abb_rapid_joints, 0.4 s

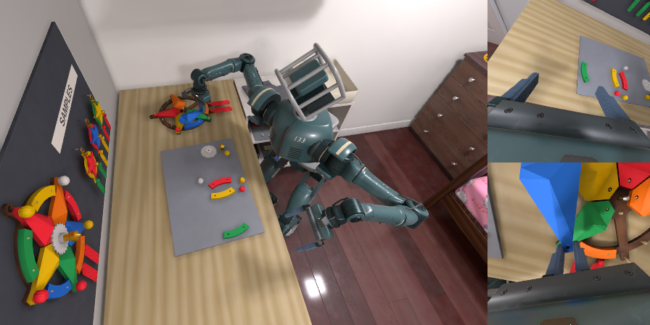R joints 84 124 -76 122 -81 97 1, 191 -518 80, -1 1 -100, -3 -100 -1, 18. L joints 112 93 -86 128 -76 61 -169, 413 294 214, 63 -45 -64, -49 -86 13, 110. Torso joints 255. Base. Camera 807 395 1077, -43 -40 -81, -73 68 5
T_ROB_R: MoveAbsJ [84.2,123.9,-75.5,122.3,-81.4,96.7,0.8], vmax, fine, tool0;
T_ROB_R: g_MoveTo 18.1;
T_ROB_L: MoveAbsJ [112.4,93.4,-86.1,127.8,-75.7,61.2,-168.7], vmax, fine, tool0;
T_ROB_L: g_MoveTo 110.0;
Set_torso [255.4];
Set_base [0.0,0.0,0.0];

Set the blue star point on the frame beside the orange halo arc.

T_ROB_R: MoveAbsJ [86.3,131.8,-78.8,109.2,-84.7,97.7,-26.5], vmax, fine, tool0;
T_ROB_R: g_MoveTo 13.0;
T_ROB_L: MoveAbsJ [112.3,93.5,-86.2,127.9,-75.9,60.9,-168.7], vmax, fine, tool0;
Set_torso [256.8];
Set_base [0.0,-0.1,0.0];
